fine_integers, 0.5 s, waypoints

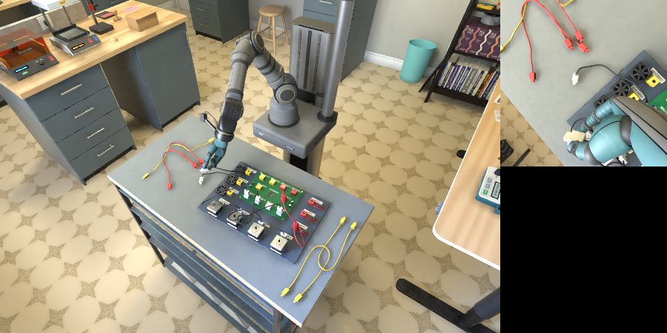R 586 35 1014, 92 0 -38, -38 -9 -92, 5, tips 13 29 104, 12 55 106, 5 38 53. Base. Camera 1014 614 1758, -51 -45 -73, -62 78 -5
58635,3486,101360,-15690,14390,-10488,495,1309,2902,10418,1246,5487,10565,539,3828,5286,0,0,0

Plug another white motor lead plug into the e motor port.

58873,4789,100843,-13149,17187,-8320,0,1391,3695,10131,1365,4573,10320,530,3755,5219,80,-1,0
